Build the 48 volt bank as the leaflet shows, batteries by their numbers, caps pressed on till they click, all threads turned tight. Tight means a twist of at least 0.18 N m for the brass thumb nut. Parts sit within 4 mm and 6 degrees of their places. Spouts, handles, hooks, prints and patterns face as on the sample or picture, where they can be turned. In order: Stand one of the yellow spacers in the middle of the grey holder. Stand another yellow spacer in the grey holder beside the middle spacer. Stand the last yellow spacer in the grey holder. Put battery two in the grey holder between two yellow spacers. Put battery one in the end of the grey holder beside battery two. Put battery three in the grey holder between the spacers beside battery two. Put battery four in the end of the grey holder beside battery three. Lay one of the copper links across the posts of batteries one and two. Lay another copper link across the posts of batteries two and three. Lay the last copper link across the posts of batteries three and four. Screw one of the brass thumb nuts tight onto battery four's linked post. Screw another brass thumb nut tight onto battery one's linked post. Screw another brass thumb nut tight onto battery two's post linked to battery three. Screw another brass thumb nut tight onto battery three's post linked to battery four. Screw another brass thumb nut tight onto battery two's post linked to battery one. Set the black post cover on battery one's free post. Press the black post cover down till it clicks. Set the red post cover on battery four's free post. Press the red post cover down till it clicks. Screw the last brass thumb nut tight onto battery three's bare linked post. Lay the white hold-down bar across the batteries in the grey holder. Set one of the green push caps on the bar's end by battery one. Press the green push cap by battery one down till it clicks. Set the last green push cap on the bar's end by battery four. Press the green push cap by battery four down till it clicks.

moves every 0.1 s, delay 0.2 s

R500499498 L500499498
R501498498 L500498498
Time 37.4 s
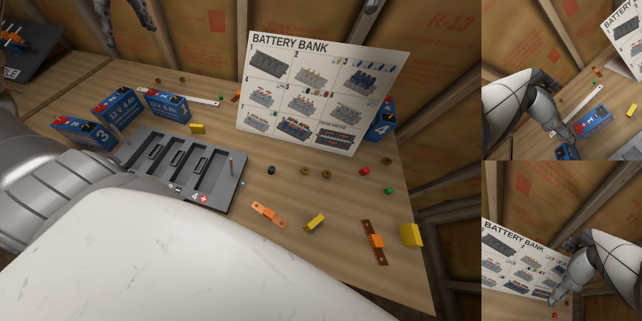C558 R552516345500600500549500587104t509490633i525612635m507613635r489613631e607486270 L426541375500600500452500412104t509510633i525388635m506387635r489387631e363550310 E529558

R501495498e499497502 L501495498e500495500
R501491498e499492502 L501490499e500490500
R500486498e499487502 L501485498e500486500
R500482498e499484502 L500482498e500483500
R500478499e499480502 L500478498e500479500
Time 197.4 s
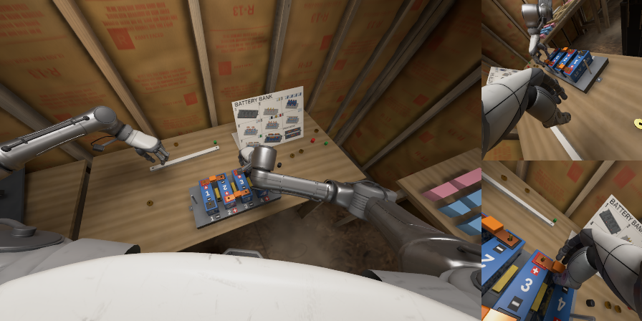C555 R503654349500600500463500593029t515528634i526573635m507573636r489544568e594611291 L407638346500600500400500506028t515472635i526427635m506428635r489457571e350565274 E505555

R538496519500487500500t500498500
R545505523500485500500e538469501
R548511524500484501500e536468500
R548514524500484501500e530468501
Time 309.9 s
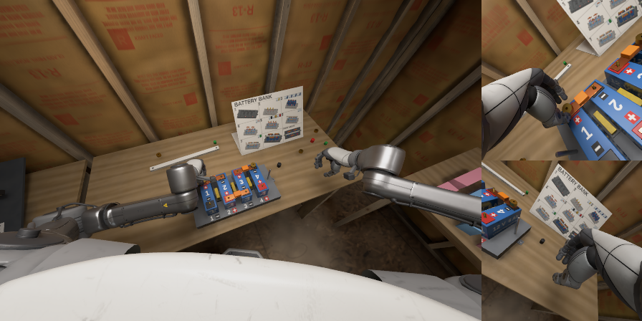C555 R581639335500600500464500593028t515529634i526573635m507573635r489543571e649565248 L454652332502600499527499404028t515472635i525428636m507427635r489456571e381617272 E505555

L499505499i500507500
Lt501497500m500505500
Lt501493498i500504499m500502499
Lt503476491i498512495m499510495r500500498
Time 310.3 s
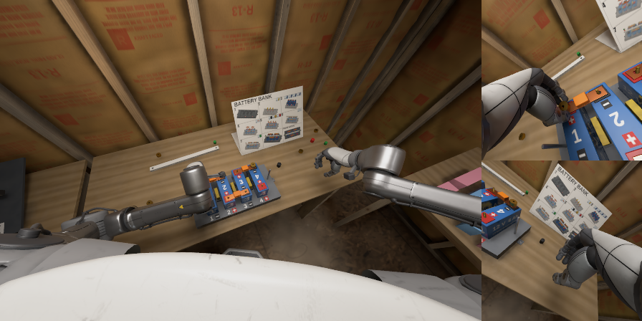C555 R581639335500600500464500593028t515529634i526573635m507573635r489543571e649565248 L454655332500600500542500409020t515469635i526433636m507432636r489456571e386621272 E505555

L499500499500501500500t505462483i497519492m499516492r500500497
L499500500500518500500t505460481i497519492m499517492r500500497
L499499500500540500500t506456477i496522490m499519490r500500497e453460504
L498499500500554500500t505457478m499518491r500500497
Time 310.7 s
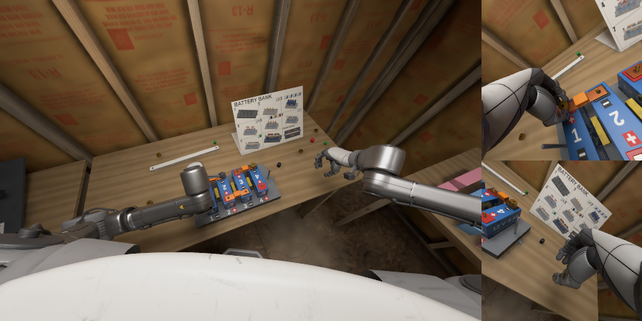C555 R581639335500600500464500593028t515529634i526573635m507573635r489543571e648565248 L454655332500600500533500406015t516466634i527435635m507434634r489456568e383619272 E505555

L498499499500557499500t505461481i495519492m499517492r500500497
L499499499500557499500t504465483i495517493m499515493r500499497e456432516
L499499499499557499500t503470487i496515494m499512495r500499497
L499500499499556499500t502474490i497513495m499510496r500499497
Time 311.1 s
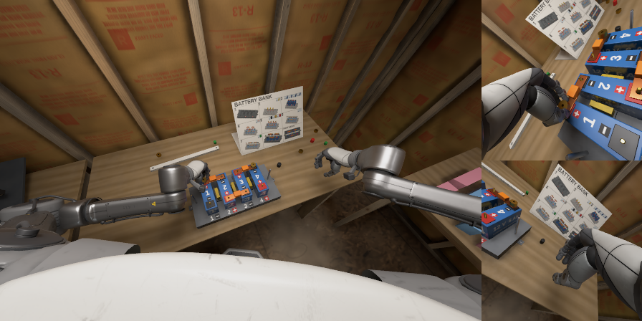C555 R582639335500600500464500593028t515529634i526573635m507573635r489543571e649565249 L455656332499600500456500410015t516465634i526435635m507434634r489456565e363595276 E505555

L500500499499554498500t502476491i498512496m500509496r500499497
L499499499499548499500t502477492
L499499500499541499500t502477492r500499498e514444548
L500500498499536499500t502475490i497515494r500499499
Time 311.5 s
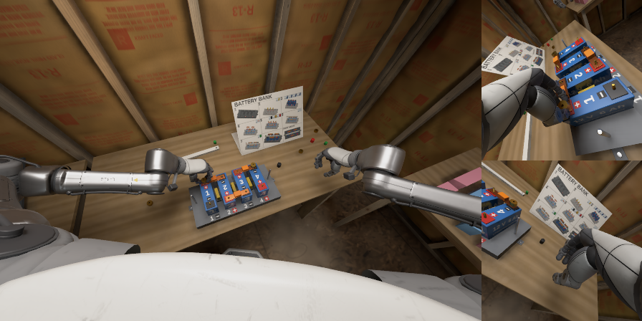C555 R582639335500600500464500593028t515529634i526573635m507573635r489543571e649565249 L455655332500600500409500458015t516465634i526434635m506434634r489455561e358574287 E505555

L500501497499535500500t502475490i496517494
L499501498499533502500t502473489i496518493m501508496e535462546
L500501498499532503500t502471488i496520492m501509496e524491527
L501501497499532502500t502472488e515513514
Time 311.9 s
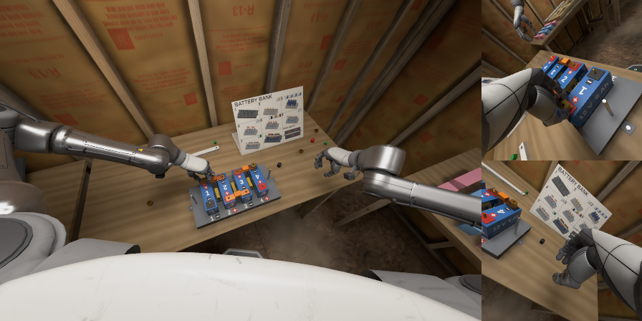C555 R582638335500600500464500593028t515529634i526573635m507573635r489543571e649565248 L455655333502600501400502508014t516464633i527432636m505435634r489454560e366552306 E505555

L500501496498539502500t502472488
L500501496498549502500t501472489
L501501496499556503500t501474489i495519492
L501500497500558502500t501474490m501509496e545511533
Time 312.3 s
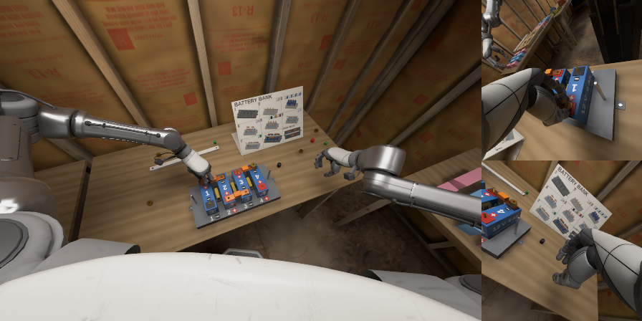C555 R582639335500600500464500593028t515529634i526573635m507573635r489543571e649565248 L455655332502600501416501554014t516464633i528433636m505435634r489454560e372552313 E505555

L500500497500558502500t501474490i495518493
L499500497500558502500t501474490e546504528
L498500498499545502500t500487496i498509497m501504498
L498500498499525502500t500499500i501501500m500499500
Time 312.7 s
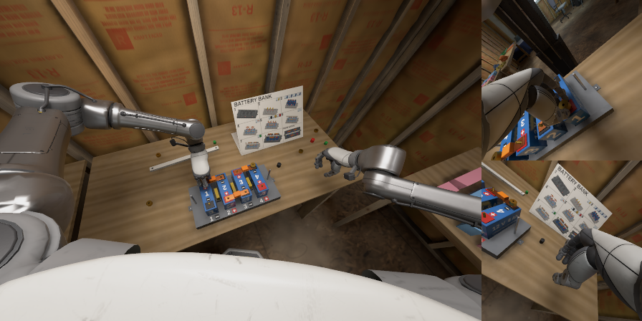C555 R581639334500600500464500593028t515529634i526573635m507573635r489543571e649565247 L455655332501600501492500600015t516465634i526432636m505435634r489454560e391556326 E505555

L498500497500510501500t500501500i501501500
L497500498i500501500
Lt500500499i500500499m500498500
Lt500499499i500498499m500498500
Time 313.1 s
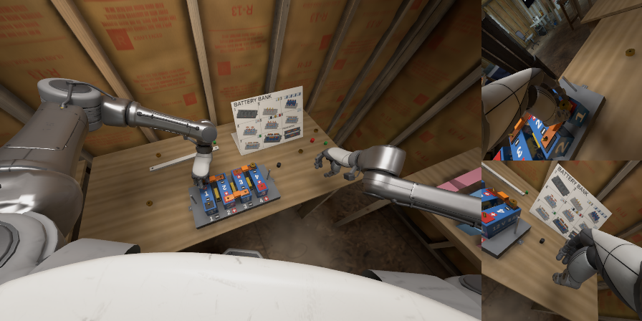C555 R581639335500600500464500593028t515529634i526573635m507573635r489543571e648565248 L454655332500600500515500599020t515468634i527432636m505434634r489454560e396557329 E505555

Lt500502499i500495500m500496500
Li500496500m500496500
hold
L499499498500495500500m501499500r500501503
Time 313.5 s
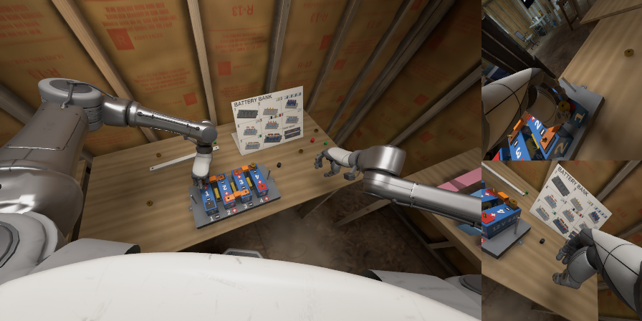C555 R581639335500600500464500593028t515529634i526573635m507573635r489543571e649565248 L454655332500600500515500599025t515470633i527428635m505429634r489454560e396557329 E505555

L499499499500487500500t500501501i499500500m501500501r500501506
L499500499500474500500m501500501r500501506
L499500499500461500500m501499501r500501506e475499486
L499499499500452499500r500501505
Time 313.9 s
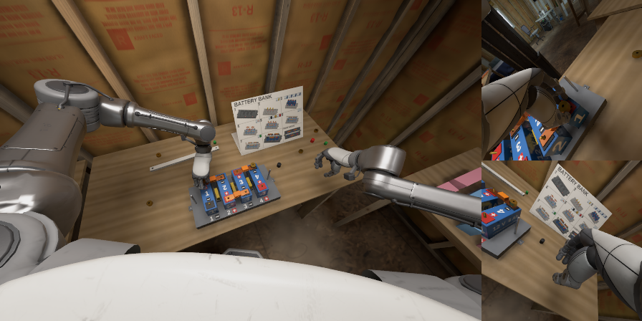C555 R581639335500600500464500593028t515529634i526573635m507573635r489543571e649565248 L454655332500600500503500600027t515471634i526427635m506428635r489455564e394557328 E505555

L498499499501450499500r500501504e465495477
L498499499501457499500
L499499499500469499500r500501502
L500499499500481499500t501496500i500503500m500504500
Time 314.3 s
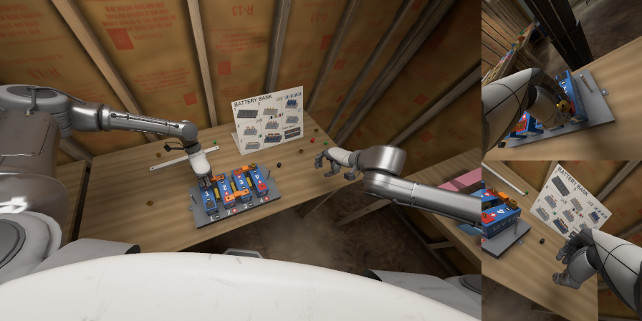C555 R582638335500600500464500593028t515529634i526573635m507573635r489543571e649565248 L455655332499600500441500581028t515471634i526427635m507427635r489456570e382556321 E505555

L500501499t501495500i500504500m500505500
L500501499i500504500m500505500
Lt501496500i500505500m500501500
Lt500501500i500504500
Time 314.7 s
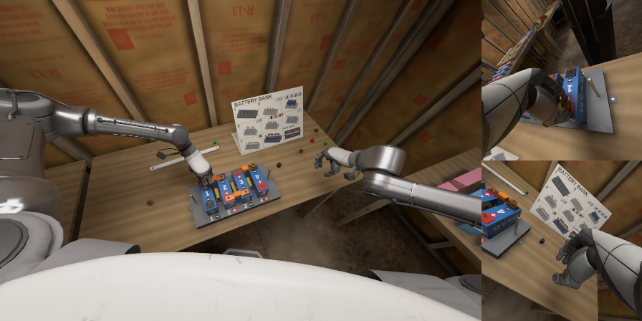C555 R581639335500600500464500593028t515529634i526573635m507573635r489543571e649565248 L455656332500600500424500565021t515468634i526430635m507431635r489457572e376555316 E505555

Li500502500m500499500
Lt501486496i498506498m500508497r500499498
Lt503475492i498511496m499513495r500500497
L499500499500511500500t501483495i498507497m499509497r500500497
L500499499500528500500t502481494i499509497m499510496r500500497e522505517
L500499499500541500500t502477492i498510496m500511495r500500497
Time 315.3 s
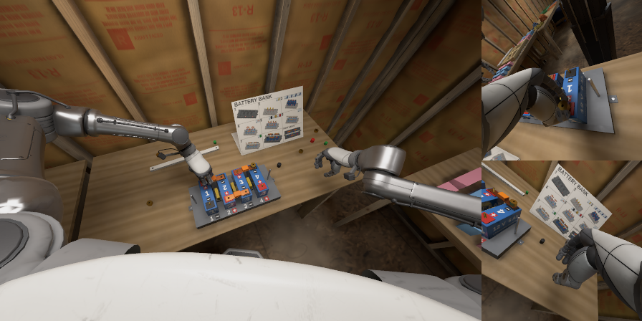C555 R581639335500600500464500593028t515529634i526573635m507573635r489543571e649565248 L454656332500600500425500566017t516466634i526434635m506432635r489457569e377555317 E505555

L500499499500545500500t502474490i498512496m500513494r500500497e535505524
L501499499500546500500t503471488i498513495m500514493r500500497
L502499498500545501500t503468486i498513495m500517492r500499497
L501499498500534501500t503467485i497514494r500499497e529502516
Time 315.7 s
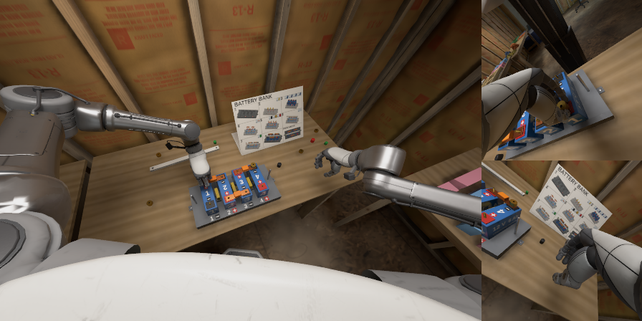C555 R582639335500600500464500593028t515529634i526573635m507573635r489543571e649565248 L454656332501600500472500596015t516465634i525436634m505432635r489457566e389557325 E505555

L499499497500518501500t503468486i497516494r500499497
Lt502468485i497518493
Lt502468486m501514493r500499498
Lt502468485
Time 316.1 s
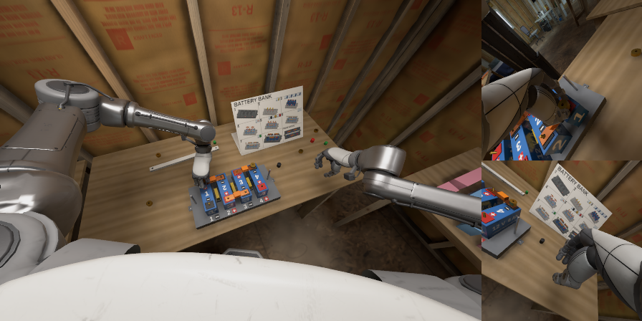C555 R581639334500600500464500593028t515529634i526573635m507573635r489543571e648565247 L454656332500600500509500600015t516464633i526433635m505434634r489455562e395557328 E505555

Lt502468486r500498499
Lt502468485
Lt502468486
Lt501468486
L498499497500515500500t501468486
L498499497500536500500t501468486
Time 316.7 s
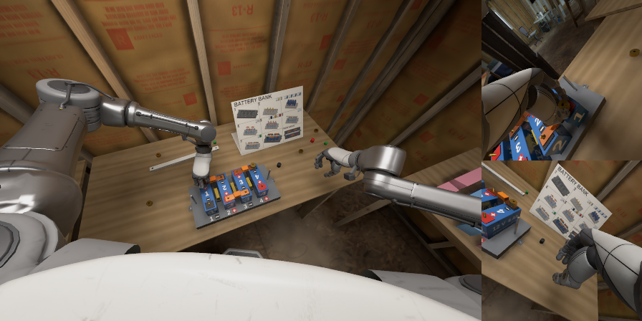C555 R581639334500600500464500593028t515529634i526573635m507573635r489543571e649565247 L455656332500600500510500600014t516464633i527433635m505434634r489453560e395557328 E505555

L499500498500538500500t501468486e526499512
L499500498500522501500t501468486m501513494
Lt501469486i495521492m501510496
Lt501469486m500508496
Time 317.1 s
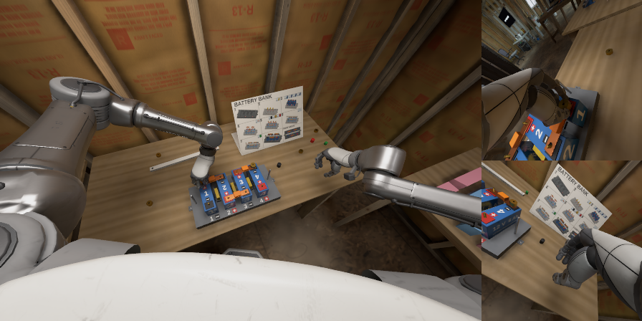C555 R581639335500600500464500593028t515529634i526573635m507573635r489543571e649565248 L455656332500600500543500590013t516464633i527432635m506437633r489453560e401557331 E505555

Lt501469486
Lt500469486i497522492m500508496
Lt500469486
Lt500469486
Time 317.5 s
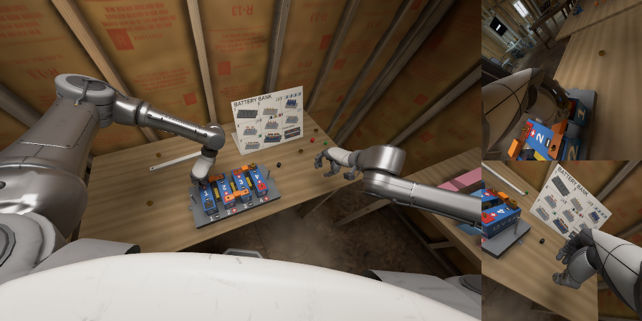C555 R581639335500600500464500593028t515529634i526573635m507573635r489543571e649565248 L455656332500600500548501588013t516464633i525431635m505438633r489453560e402556332 E505555

Lt500470487i496521492m500507496
Lt499485495i498510497m500504498
Lt500501500i499500500m499500500
Li500499500m500499500
hold
Lt500500499i500499500m501499500
Lt500501500i500499500m501498500
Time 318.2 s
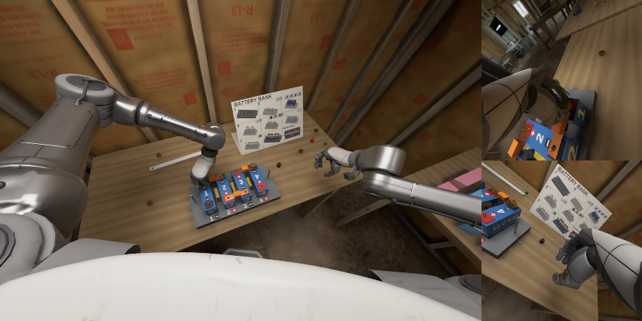C555 R581639335500600500464500593028t515529634i526573635m507573635r489543571e648565248 L454656332499600500548501588016t516465633i527430636m505437634r489453560e402556332 E505555

Lt499506500i500495500m501494500r500501501
L498499500t499506501i499496500m501492501r500502505
Li499499500m501492501r500503507
Rt500499500m500501500 Lm501496501r500503507
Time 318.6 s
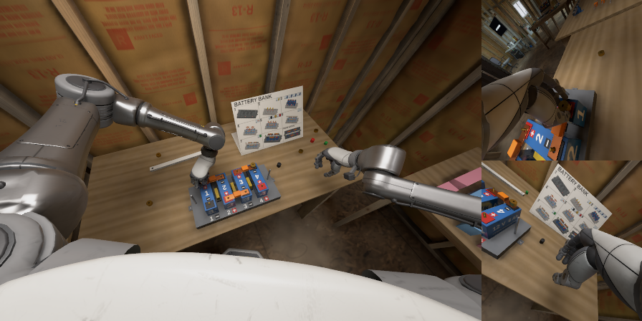C555 R581639335500600500464500593028t515529634i526573635m507573635r489543571e649565248 L454656332499600500548501587026t515471634i527426636m506431634r489454562e403556332 E505555

R499501503501499500500t500497500i500503500m500503500 L499495499t500499500r500501506
R500505511 L499489499500498499500m500501500
R501512524500498500500 L496483500500494499500
R501518536500497500500 L492482501500488500500r500500501
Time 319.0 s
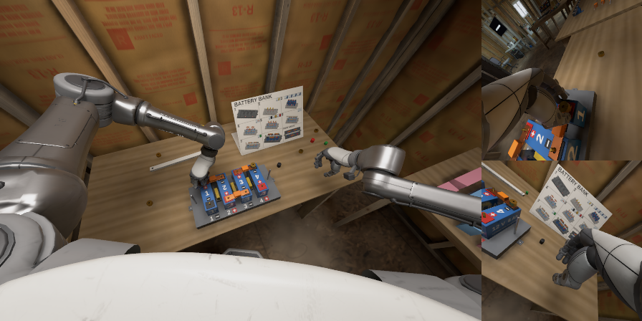C555 R581639336500600500463500593032t515527634i526574635m507574635r489543571e649565248 L454654332499600500548501588029t515472634i526427636m507427635r489457570e402556332 E505555

R501521544500497499500 L488482503500483500500
R501523547500497499500 L485482503500481500500
R502524548501497500500 L484482503500481500500
R502523549501496500500 L484482503500481500500
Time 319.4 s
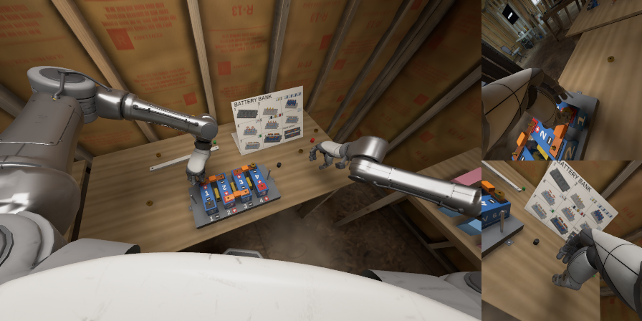C555 R582647351500600499460501592034t514526634i526576635m507576635r489543571e644571258 L451647333500600500531500595028t515471634i526427636m507428635r489457571e396551330 E505555

R503523548501496500500 L484482504500481500500
R503523549501497499500e472508545 L483483504500480499500e480486487
R502525549501497499500 L482484504499480499500
R502526548501497500500 L482484504500481500500
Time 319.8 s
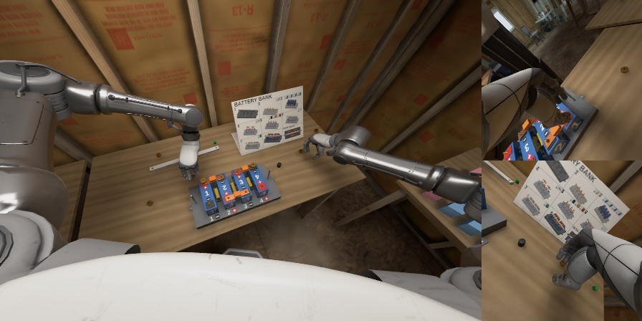C555 R584659374499600499454501589034t514526634i526576635m507576635r489543571e633577279 L444639335500600500500500600028t515471634i526427636m507428635r489457571e384544323 E505555

R502526541501497500500 L482484504500481500500
R502524532 L483484504500481500500
R501520519501499499500 L483483503500481500500
R501514507 L484483503500481500500
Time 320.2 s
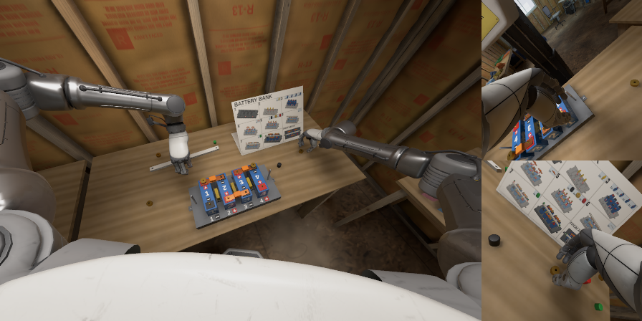C555 R585671392499600499450500587034t514526634i526576635m507576635r489543571e620580294 L437632337500600500472500596028t515471634i526427636m507428635r489457571e375539315 E505555

R501508500 L484483503500481500500
L484484503500481500500e487489485
R500500498 L483484504500481500500e488488485
L483484505500481500500
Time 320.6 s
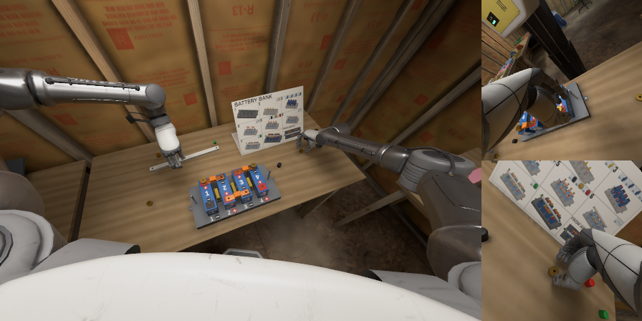C555 R585675394499600499450500587034t514526634i526576635m507576635r489543571e616583297 L431626338500600500450500586028t515471634i526427636m507428635r489457571e369535309 E505555

L483484504500481500500
L484484504500480499500
L484483503500481499500
L484483503500481500500
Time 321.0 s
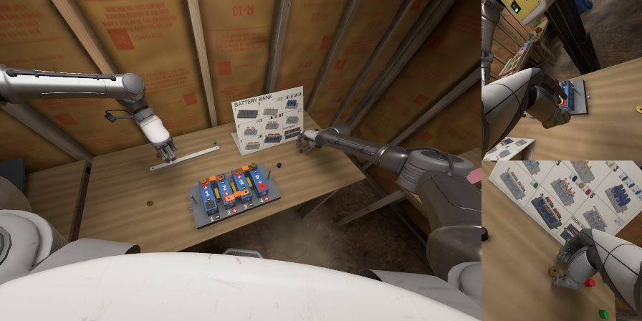C555 R585675394500600500450500587034t514526634i526576635m507576635r489543571e615583297 L424620341500600500428500569028t515471634i526427636m507428635r489457571e363530301 E505555

L484483504500481500500
L484484504500481500500
L484484504500481500500
L484484504500481500500
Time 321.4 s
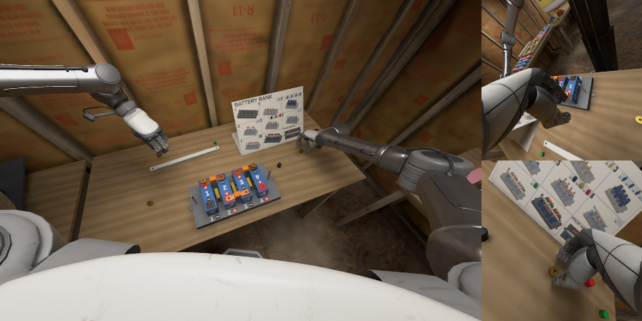C555 R585675394500600500450500587034t514526634i526576635m507576635r489543571e616583297 L417613343500600500411500546028t515471634i526427636m507428635r489457571e357526291 E505555

L484484503500481500500
L485484503500482500500
L487486502500485500500
L491490502500489500500
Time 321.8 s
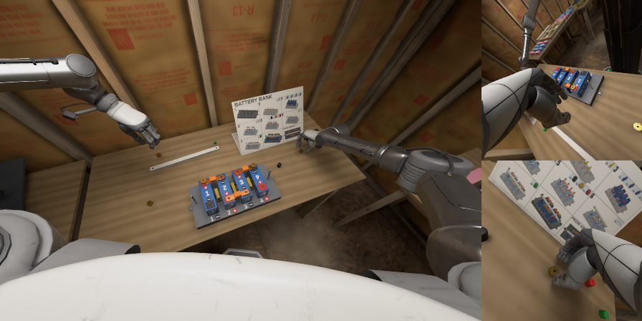C555 R586675394500600500450500587034t514526634i526576635m507576635r489543571e616583297 L409606345500600500401501517028t515471634i526427636m507428635r489457571e353521280 E505555

L496494501500494500500
L499497500
hold
hold
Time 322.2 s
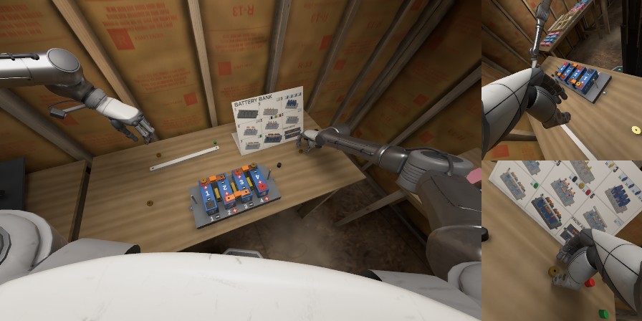C555 R586675394500600500450500587034t514526634i526576635m507576635r489543571e616583297 L407604346501600499400501506028t515471634i526427636m507428635r489457571e352520277 E505555

hold
hold
L502499498
R501498498
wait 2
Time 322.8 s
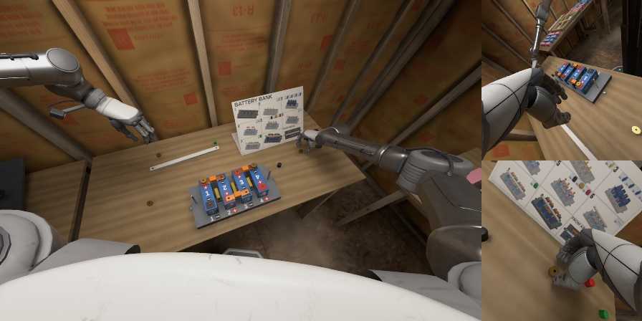C555 R585675394500600500450500587034t514526634i526576635m507576635r489543571e616583297 L407604346501600500400501506028t515471634i526427636m507428635r489457571e352520277 E505555

R500500498
R501506498
R501512498501500500500
R501515498
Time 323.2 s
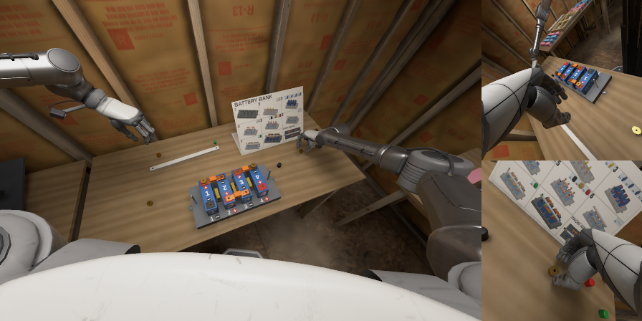C555 R586676394500600500450500587034t514526634i526576635m507576635r489543571e616583297 L407604346501600500400501506028t515471634i526427636m507428635r489457571e352520277 E505555

R500513498t500503500i500498500m500499500
R500508498t501506500i500495500m500496500
R500503498i500495500
Rt501505500i500495500m500496500
